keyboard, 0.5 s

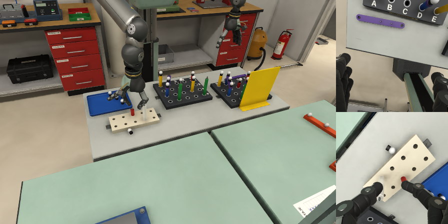R -119 555 689, -5 100 5, -94 -6 32, 30, tips 0 -24 145, 23 102 129, 0 23 147, -23 98 134. L 377 488 1210, 0 100 0, -87 0 -50, 126, tips 0 76 145, 23 -74 147, 0 -74 147, -23 -74 147. Base. Camera 1540, 3 65 76, 100 -4 0

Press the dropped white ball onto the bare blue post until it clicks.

R> a17 f34 s25 q19 x1
